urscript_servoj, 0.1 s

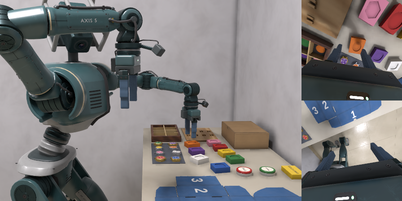R joints 7 126 18 118 133 -93 33, 306 -326 1114, 0 0 -100, 0 -100 0, 110. L joints 85 55 -90 97 87 -86 66, 478 284 859, 0 0 -100, 41 -91 0, 59. Torso joints 330. Base. Camera 463 -1136 1246, -12 98 -16, 99 12 -1
servoj([0.1205, 2.2046, 0.3149, 2.0571, 2.3295, -1.6158, 0.5680]) # right
rq_move(0) # right
servoj([1.4818, 0.9574, -1.5705, 1.6970, 1.5099, -1.5086, 1.1599]) # left
rq_move(118) # left
set_torso([0.330])
set_base([0.000, 0.000, 0.0000])

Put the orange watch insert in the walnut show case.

servoj([0.1204, 2.2037, 0.3144, 2.0576, 2.3296, -1.6154, 0.5684]) # right
servoj([1.4765, 0.9058, -1.5764, 1.6623, 1.5070, -1.4941, 1.2003]) # left
set_base([0.000, 0.000, 0.0001])
